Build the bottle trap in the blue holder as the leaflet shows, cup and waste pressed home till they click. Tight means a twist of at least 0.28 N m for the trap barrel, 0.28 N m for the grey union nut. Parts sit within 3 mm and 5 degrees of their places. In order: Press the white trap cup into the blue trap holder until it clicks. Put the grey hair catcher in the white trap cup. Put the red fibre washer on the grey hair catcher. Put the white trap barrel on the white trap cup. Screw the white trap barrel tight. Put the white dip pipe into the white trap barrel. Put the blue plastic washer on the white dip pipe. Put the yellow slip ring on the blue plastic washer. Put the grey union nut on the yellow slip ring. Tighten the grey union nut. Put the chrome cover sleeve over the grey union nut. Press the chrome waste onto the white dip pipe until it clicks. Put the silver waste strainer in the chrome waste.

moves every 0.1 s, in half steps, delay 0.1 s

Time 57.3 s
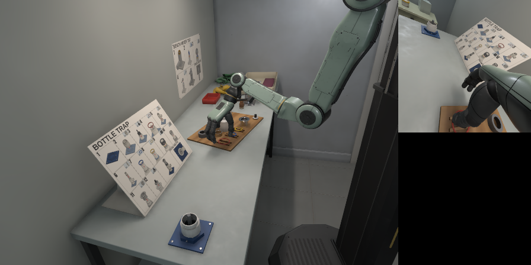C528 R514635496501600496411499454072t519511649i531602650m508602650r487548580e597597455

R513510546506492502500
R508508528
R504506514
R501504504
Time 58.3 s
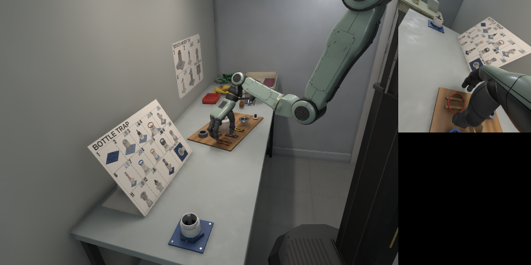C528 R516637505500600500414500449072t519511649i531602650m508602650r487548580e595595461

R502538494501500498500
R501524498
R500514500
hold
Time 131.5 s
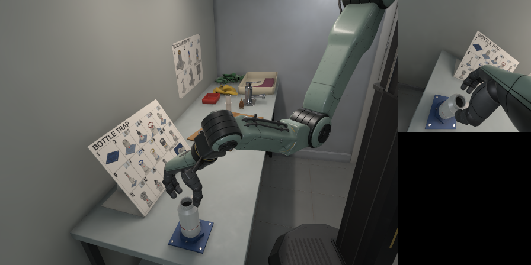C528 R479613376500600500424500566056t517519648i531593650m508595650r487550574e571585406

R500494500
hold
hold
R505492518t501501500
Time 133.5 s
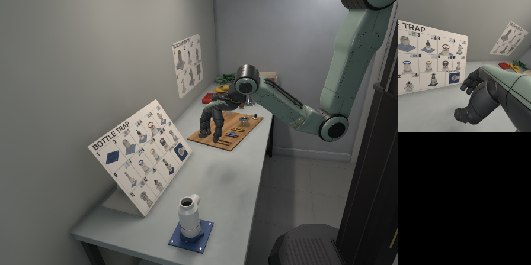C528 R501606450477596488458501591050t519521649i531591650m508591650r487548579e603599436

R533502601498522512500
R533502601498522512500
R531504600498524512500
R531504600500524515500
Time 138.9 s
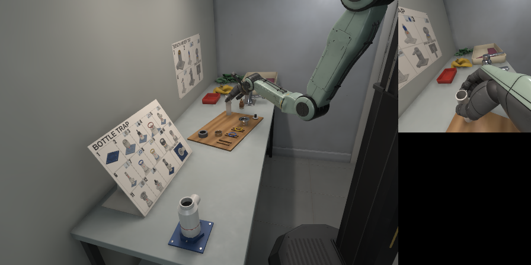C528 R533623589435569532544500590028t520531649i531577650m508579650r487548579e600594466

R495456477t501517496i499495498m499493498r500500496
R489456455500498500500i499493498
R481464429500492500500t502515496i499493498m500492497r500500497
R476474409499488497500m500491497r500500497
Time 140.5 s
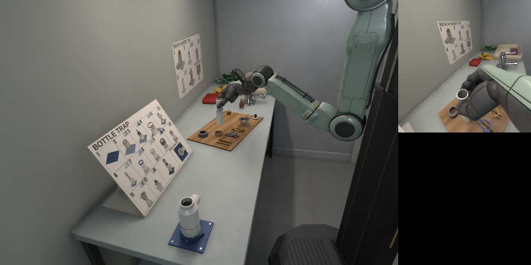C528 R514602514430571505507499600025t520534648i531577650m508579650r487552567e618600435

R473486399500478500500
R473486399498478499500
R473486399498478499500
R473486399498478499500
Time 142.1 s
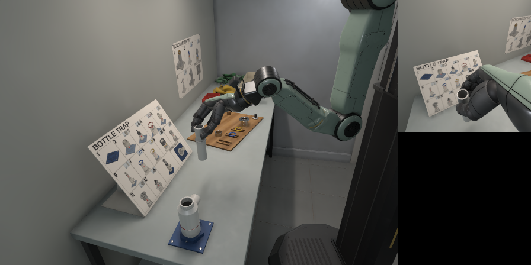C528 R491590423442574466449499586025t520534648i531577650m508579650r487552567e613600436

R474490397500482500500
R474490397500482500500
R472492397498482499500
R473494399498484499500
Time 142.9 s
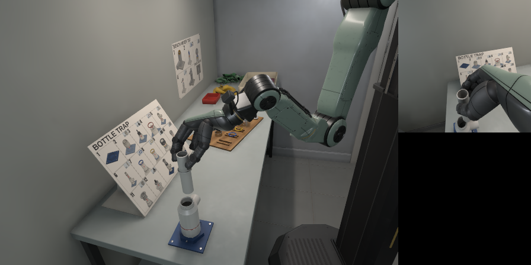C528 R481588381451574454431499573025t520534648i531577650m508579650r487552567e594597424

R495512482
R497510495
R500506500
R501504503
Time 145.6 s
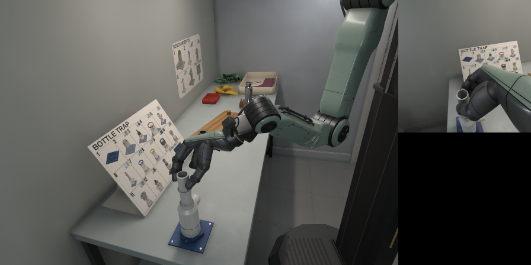C528 R480601376451575455431498572025t520534648i531577650m508578649r487552567e597597425

R499544502
R500536500
R502526501
R502518501
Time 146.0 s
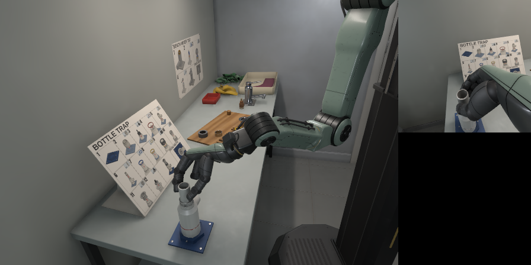C528 R480610377451575455431498572025t520534648i531577650m508578649r487552567e600598426

hold
R500502500
hold
hold
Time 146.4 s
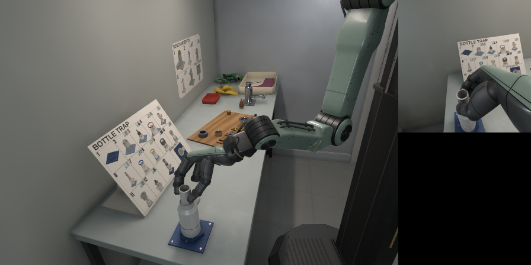C528 R480611377451575455431498572025t520534648i531577650m508578649r487552567e600598427

Rt500511498i500495499m499494498
Rt500504499i500498499m500498499
Rt500499500i500501500m501500500
R502498501m500501500
R504492501i500501500m500501500
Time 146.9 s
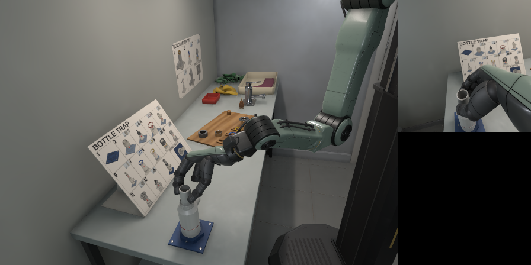C528 R480611377451575455431498572028t520532649i531578650m509579649r487552567e600598427

R507482504t500499500i500501500m500501500
R511464512t500497500i500503500m500503500
R515454517t500493500i500507500m500507500r500498503
R514456515t500492500i500510500m500508500r500497507
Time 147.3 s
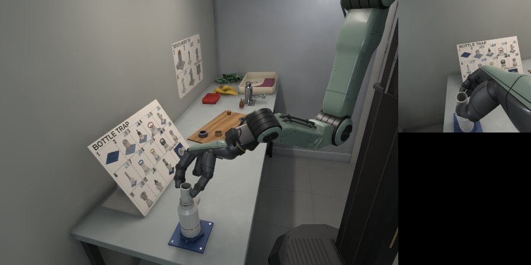C528 R482606378451575455431498572033t520530649i531581650m509582650r487552568e601598427

R511464512r500497508
R506478506r500499507
R503490503r500499505
Rr500500503
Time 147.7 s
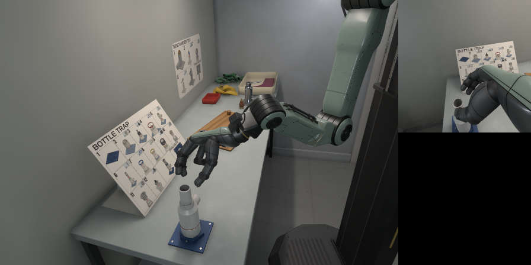C528 R484599381451575455431498572047t520523649i531590650m509589650r487549577e601598427

R500498500
Rr500500501
hold
R501500503t500498500i500502500m499502500
R506504521t500496500i500504500m499505500
R512510542501496498500m500504500
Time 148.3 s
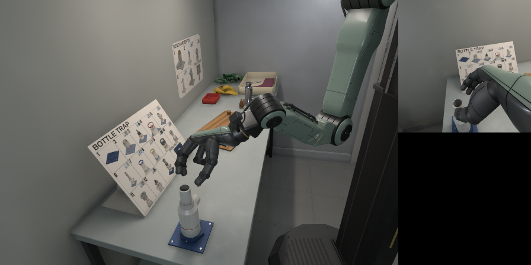C528 R484599381451575455431498572049t520522649i531590650m508590650r487548580e601598428

R519516565503490497500
R524520583506484494500
R527520588509478492500
R527520588509476492500
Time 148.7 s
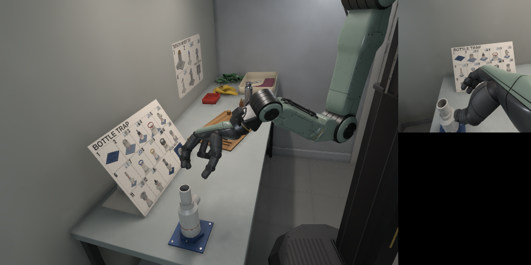C528 R488602394457577454426498567056t520519649i531593650m508594650r487548580e609600434

R525522588511476493500
R523522587513476493500
R523520585513474493500
R524520583513472493500
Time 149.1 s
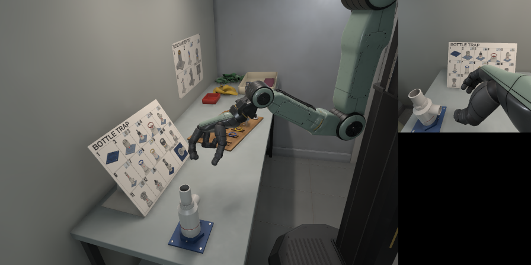C528 R494607414470583453414498551056t520519649i531594650m508594650r487548580e617600437

R524520583514472494500
R525522588514472494500
R524522589516470495500
R525524592518468495500
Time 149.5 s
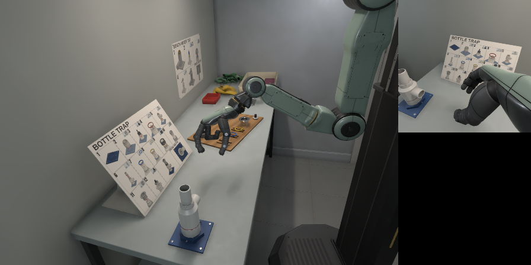C528 R501612433484588456405498531056t520519649i531594650m508594650r487548580e616600437

R527526593518466495500
R527524593518466495500
R527524593520466496500
R529526593520466498500
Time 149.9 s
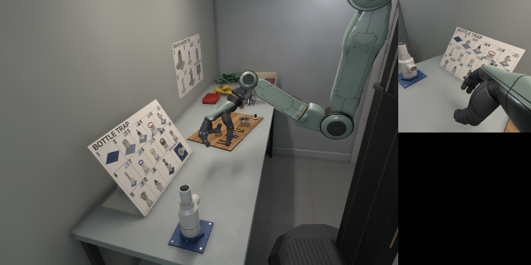C528 R507617454496594465400498506056t520519649i531594650m508594650r487548580e610600440

R529526593519466500500
R529526595518466502500
R530526598518468502500
R532528598518468502500
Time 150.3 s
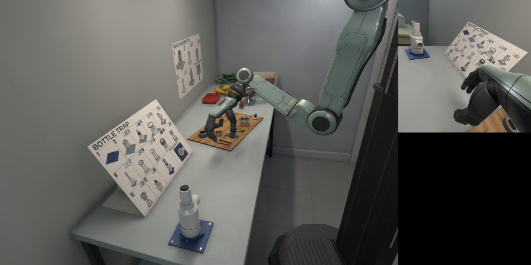C528 R514623475503598478402498479056t520519649i531594650m508594650r487548580e603599447

R532528598518468504500
R532528596516470503500
R534530597516472503500
R530530591513474504500
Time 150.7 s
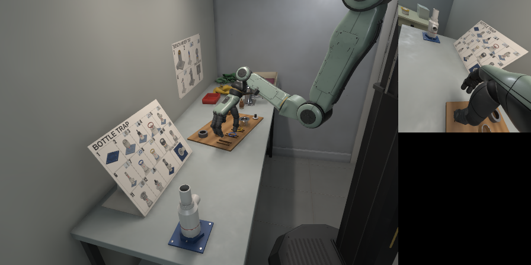C528 R521630498503600491410499456056t520519649i531594650m508594650r487548580e598596458

R527528582511478504500
R522522564510486503500
R515518545506492502500
R508512528
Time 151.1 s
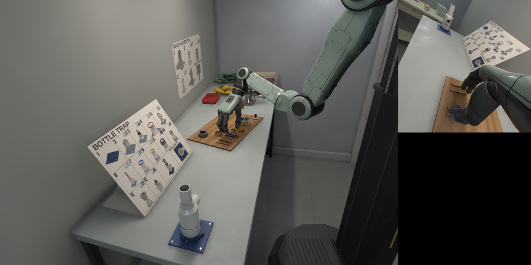C528 R527636516500600499418500442056t520519649i531594650m508594650r487548580e595593468

R504508514
R502506507
hold
hold
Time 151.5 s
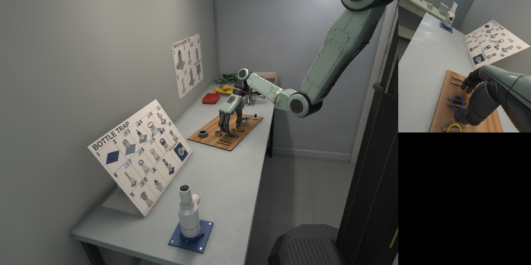C528 R529638520500600500419500441056t520519649i531594650m508594650r487548580e595592470

hold
hold
R500520500
R500538500
R501534498
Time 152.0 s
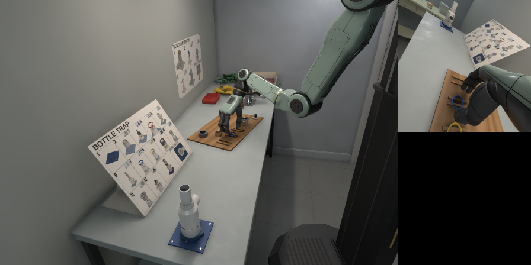C528 R529640520500600500419500441056t520519649i531594650m508594650r487548580e595592470

R501522498
R500512500
R500504500
hold
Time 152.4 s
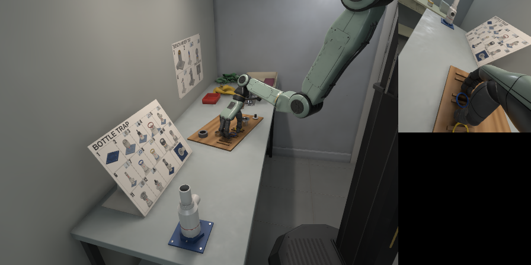C528 R529646520500600500419500441056t520519649i531594650m508594650r487548580e595592470

hold
R502500501t500505500i500497500m500497500
Rt500506500i500495500m500495500
hold
Rt500504500i500496500m500495500
Rt500503500i500496500m500495500
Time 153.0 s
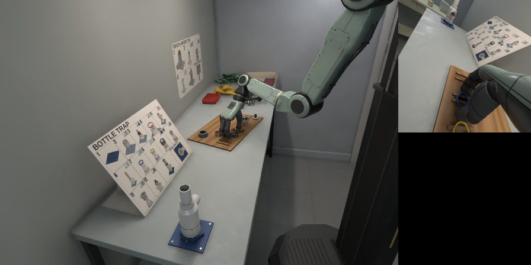C528 R529646520500600500419500441046t520524649i531589650m508589650r487548580e595592470

Rt500503500i500496500m500495500
Rt500504500i500496500m500495500
Rt500504500i500496500m500495500
Rt500504500i500496500m500501500
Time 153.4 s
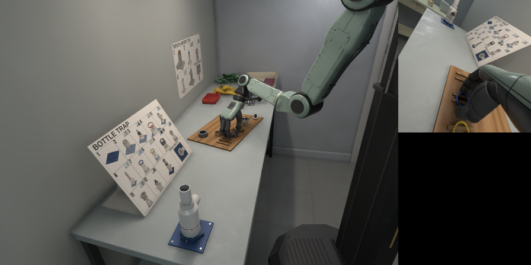C528 R529646520500600500419500441037t520528649i531584650m508584650r487548580e595592470

R500494500t499500500i500501500m500499500
R500486500t500504499i499499500m500497499r500500499
R500476500t501508498i499497499m500495498r500500497
R500470500t501509498i499496499r500500496
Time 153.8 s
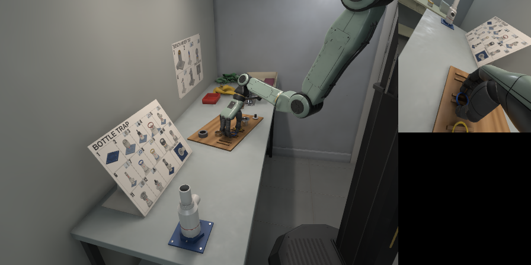C528 R529644520500600500419500441035t519529649i531583650m508583650r487548579e595592470

R500474500t500506499i500497499m500497499r500500496
R500480500r500500497
Rr500500497
Rr500500497
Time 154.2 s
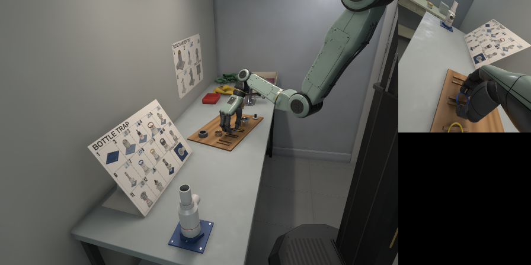C528 R529639520500600500419500441034t520530649i531583649m508582649r487548575e595592470

R500500500t501506499r500501497
hold
R499498497r500501497
R495490484
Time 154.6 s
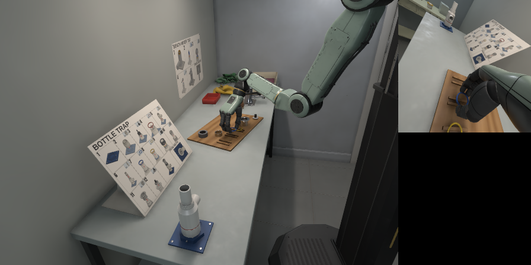C528 R529639520500600500419500441034t520530649i531582649m508582649r487549571e595592470

R488480465
R480474443500504500500r499502499
R474472424500508500500
R471470413500510500500
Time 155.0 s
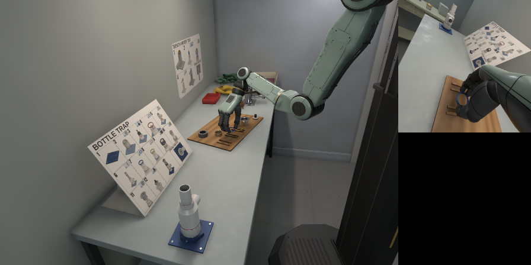C528 R526635513500600500419500442034t520530649i531583649m508582649r486550568e596594465

R468468408499510502500t501508498m499496499
R467468406497510501500t501509498i499497500
R467470406498512499500m500495499r500500499
R467472406500514500500i499495499
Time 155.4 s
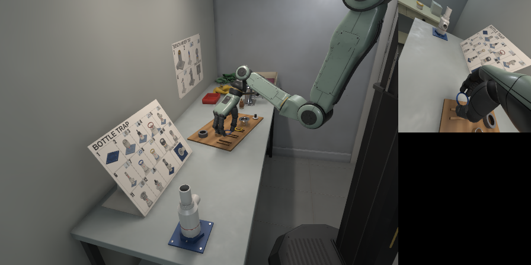C528 R519628493500600501414501449033t520530648i531583650m508583649r486552568e599597454

R468472404499514502500
R468472404497514501500
R468472404497514501500
R468472404497514501500
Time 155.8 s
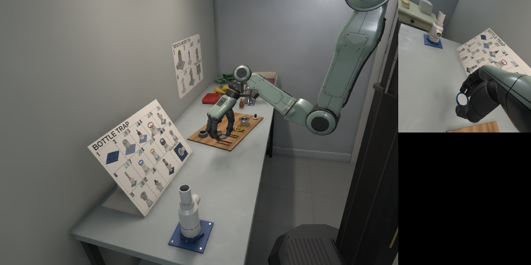C528 R512621472501600501409501459033t520530648i531582650m508582650r486552567e602599445

R465472405499514502500
R465474405499514502500
R468474404497514501500
R468474404497514501500t500509498
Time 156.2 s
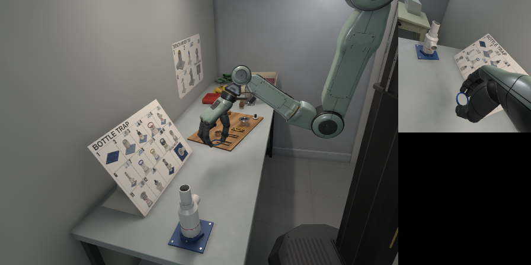C528 R504615450501600501405501469033t520530648i531582650m508582650r486552567e603599441

R466474403499514502500
R466474403499514502500
R468474404497514501500
R468476404497514501500
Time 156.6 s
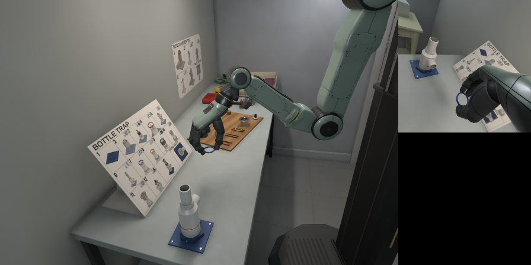C528 R497609428500600501402501480033t520530648i531582650m508582650r486552567e598598437

R466476403500514500500
R466476403500512500500
R466478403499512502500
R466480403497512501500
